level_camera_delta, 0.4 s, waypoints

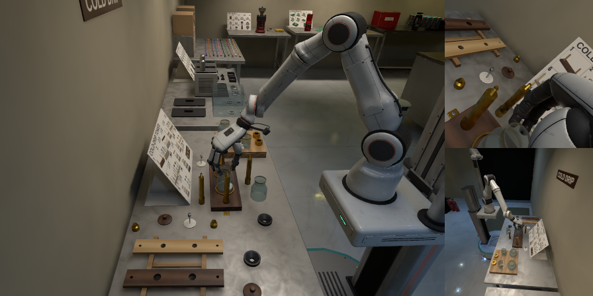R 35 698 963, 0 100 0, -92 0 -40, 39, tips 22 35 177, 34 96 178, 9 95 177, -14 61 79, -31 59 72. Base. Camera 840, 2 53 85, 100 -3 0

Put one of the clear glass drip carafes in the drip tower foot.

R499511499499500499485t502518496i499491498m500492497r500500500l500500500
